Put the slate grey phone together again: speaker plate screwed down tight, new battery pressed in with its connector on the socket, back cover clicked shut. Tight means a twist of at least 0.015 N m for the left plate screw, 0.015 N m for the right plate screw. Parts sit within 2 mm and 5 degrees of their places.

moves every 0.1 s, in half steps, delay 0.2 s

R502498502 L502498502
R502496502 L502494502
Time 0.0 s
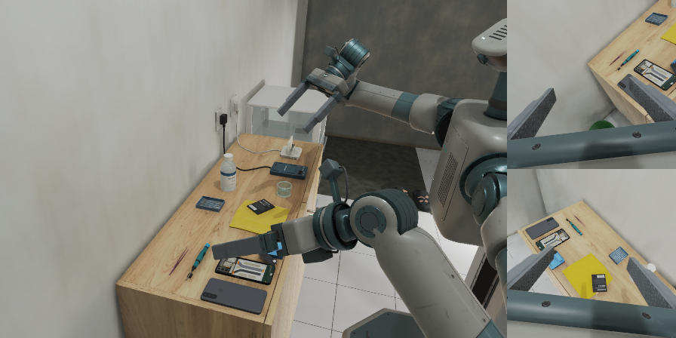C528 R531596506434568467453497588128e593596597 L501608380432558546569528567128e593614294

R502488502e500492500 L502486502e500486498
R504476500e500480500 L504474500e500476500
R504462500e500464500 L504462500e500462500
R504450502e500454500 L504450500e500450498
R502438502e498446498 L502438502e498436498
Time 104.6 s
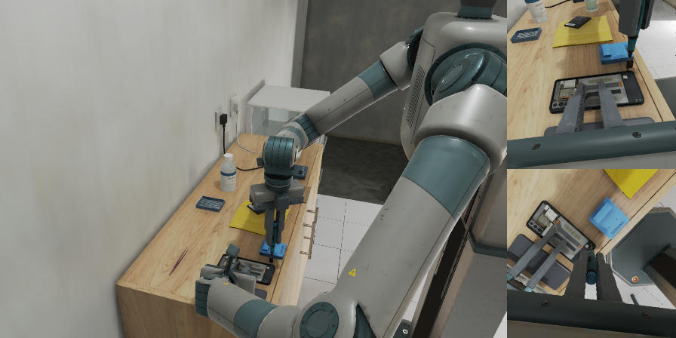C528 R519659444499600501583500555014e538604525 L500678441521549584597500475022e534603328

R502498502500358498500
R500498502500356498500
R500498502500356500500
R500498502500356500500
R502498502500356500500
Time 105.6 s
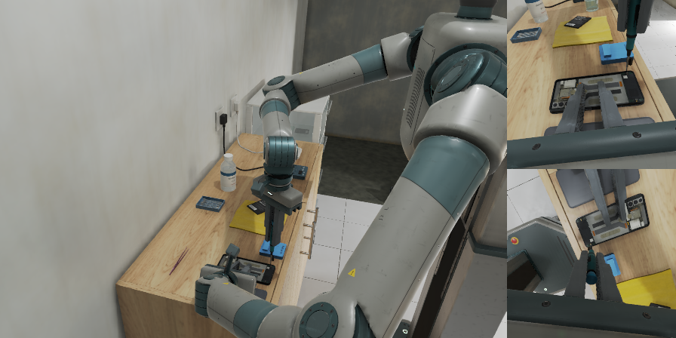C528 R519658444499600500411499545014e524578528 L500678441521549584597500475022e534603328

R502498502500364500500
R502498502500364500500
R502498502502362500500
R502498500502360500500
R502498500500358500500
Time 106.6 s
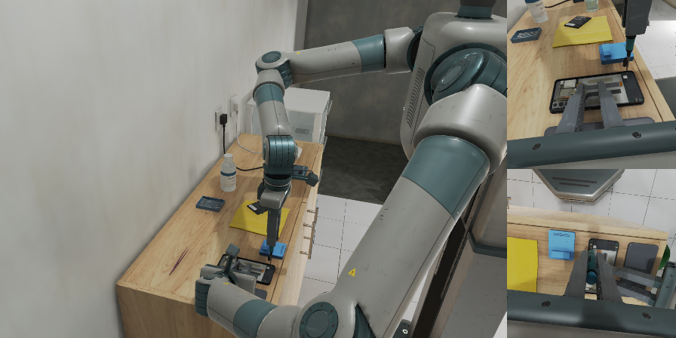C528 R519659444499600500501500400014e518560523 L500678441521549584597500475022e534603328

R502498502500356500500
R502498502500356500500
R504498502500360500500
R502498502502394500500
R502500502500440500500
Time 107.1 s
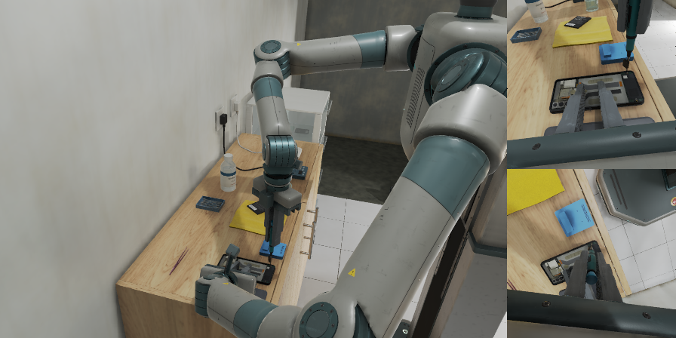C528 R519659444500600500581500442014e516553520 L500678441521549584597500475022e534603328

R502504502500476500500
R502508502
hold
hold
R500504502500546500500
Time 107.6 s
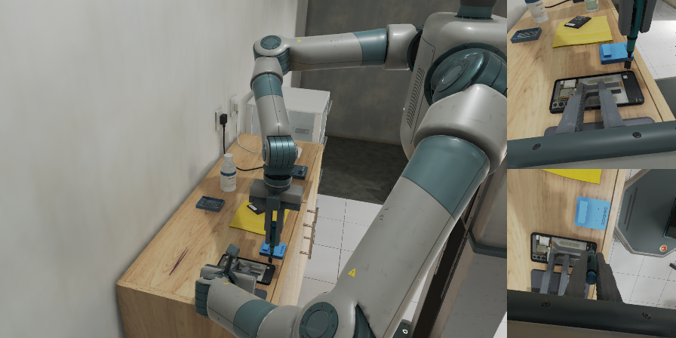C528 R519659444500600500597500475014e516551519 L500678441521549584597500475022e534603328

R500504500500594500500
R500504502498630500500
R500504502498642502500e508538515
R500504502498646502500
R500504502500646500500
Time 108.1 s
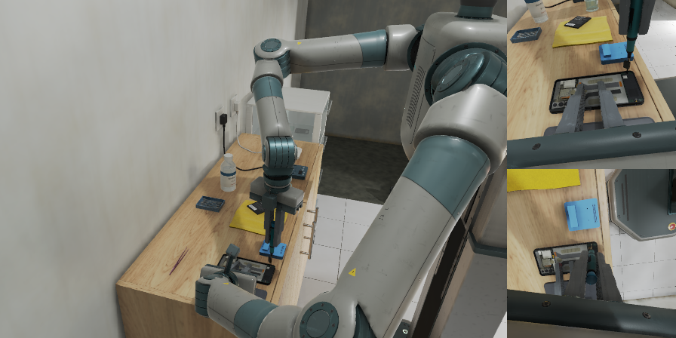C528 R519659444500600500566500424014e517556521 L500678441521549584597500475022e534603328

R500504502498646500500
R500504502498646500500
R500504502498646502500
R500504502500646502500
R500506502500646502500
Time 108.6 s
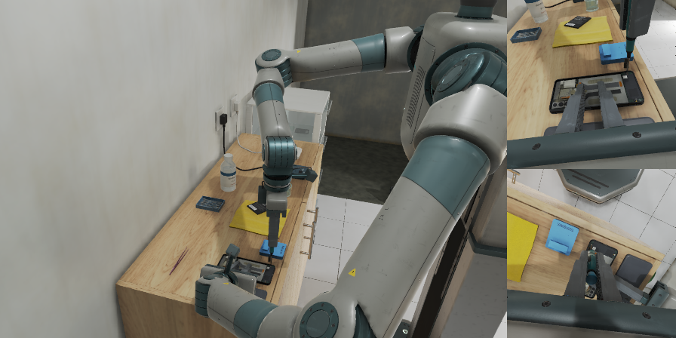C528 R519659444500600500468500405014e519564524 L500678441521549584597500475022e534603328

R500508502498646500500
R500508504498646502500
R500510504498646502500
R500512504500648502500
R500512504500648500500e525558508
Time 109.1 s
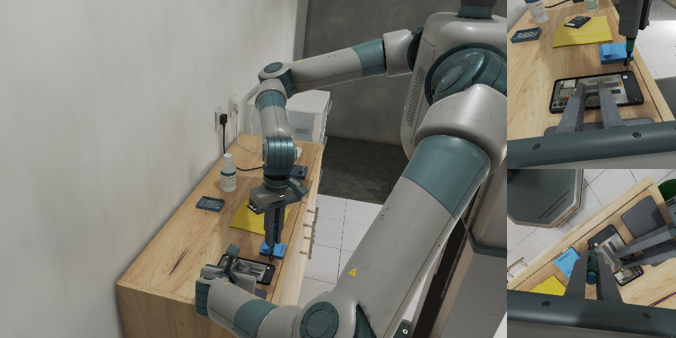C528 R519659444500600500405500470014e523575527 L500678441521549584597500475022e534603328

R500514504498648500500e527560507
R500514504498646502500
R502514504500646502500
R502514504500646502500
R502514504500646500500
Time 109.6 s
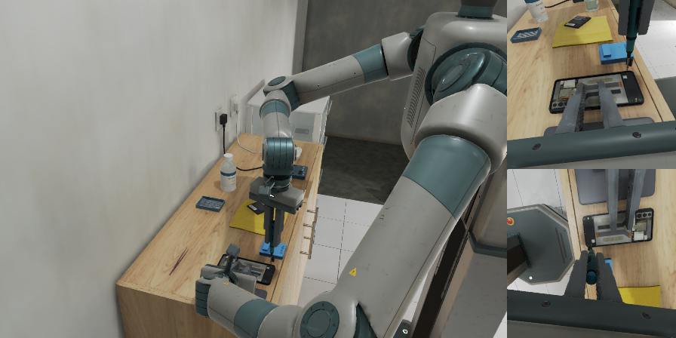C528 R519659444500600500434500575014e528586528 L500678441521549584597500475022e534603328

R502514504498646500500
R502514504498648500500
R502514502500640500500
R502514502500600500500
R502514502500556500500
